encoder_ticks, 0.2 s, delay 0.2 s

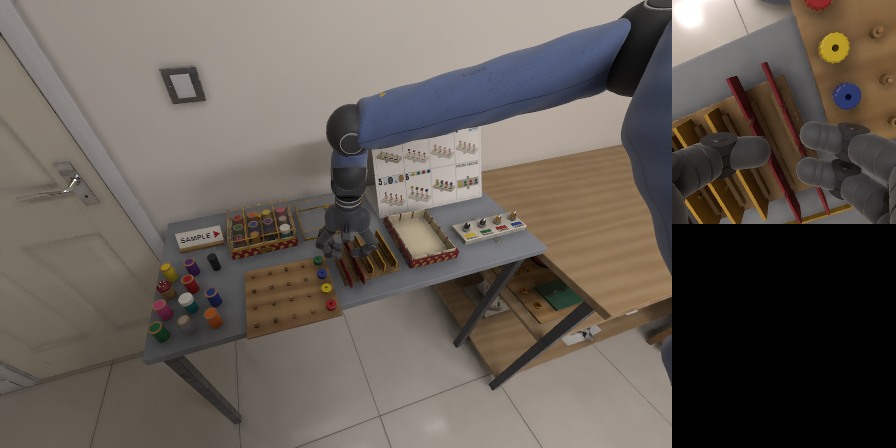R joints 106 19 -111 116 -70 7 99, 631 11 74, 0 0 -100, 7 100 0, 21, tips 0 -22 159, 15 21 160, -15 21 160. Torso joints 654. Base. Head 4 43. Camera 139 2 655, 72 6 -69, 7 -100 0
3253,2269,788,3365,1249,2128,3171,21,0,-22,159,15,21,160,-15,21,160,654,0,0,2048,2096,2540

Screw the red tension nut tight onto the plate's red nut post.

3258,2156,801,3354,1272,2137,3412,21,0,-23,159,15,21,160,-15,21,160,654,0,0,2048,2095,2540
